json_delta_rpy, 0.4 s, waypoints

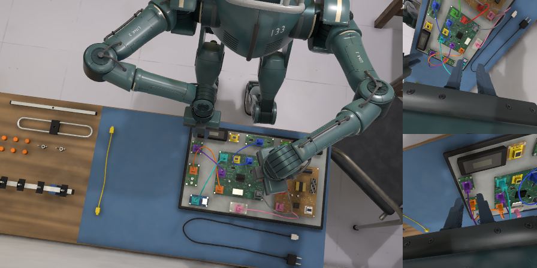R 393 -118 125, 31 0 -95, 1 100 0, 27. L 532 72 332, 8 -6 -100, 94 33 6, 26. Base. Camera 666 -87 1420, -21 -2 -98, -14 99 1

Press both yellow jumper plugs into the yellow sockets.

{"right": {"position": {"x": 6.2, "y": -136.2, "z": 0.9}, "rotation": {"roll": -0.2, "pitch": 26.4, "yaw": -0.2}}, "left": {"position": {"x": 0.1, "y": -0.1, "z": 0.3}}, "base": {"forward": -0.1, "left": 0.0, "turn_left": 0.0}}
